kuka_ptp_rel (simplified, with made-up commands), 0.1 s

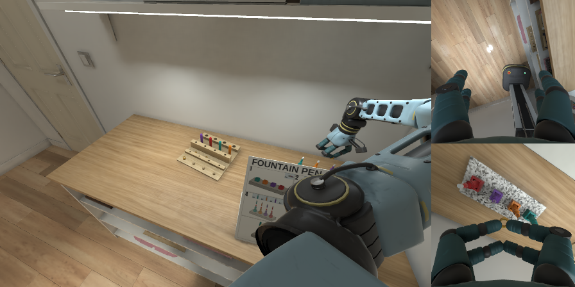R joints 55 125 -93 77 -59 61 68, 113 -727 148, 5 -2 -100, 56 83 1, 5, tips 19 -9 109, 19 12 109, -19 7 108, -19 -7 108. L joints 116 42 -101 86 -71 98 -47, 508 213 341, 0 0 -100, 0 -100 0, 112, tips 19 66 131, 19 -66 131, -19 -66 131, -19 66 131. Torso joints 726. Base. Head -46 41. Camera 111 -62 634, 52 -54 -66, -72 -70 0

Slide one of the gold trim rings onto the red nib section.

R: PTP_REL {A1 2.18, A2 0.47, A3 -1.74, A4 -2.32, A5 0.40, A6 1.33, A7 -10.63}
R: GRIP(0.0)
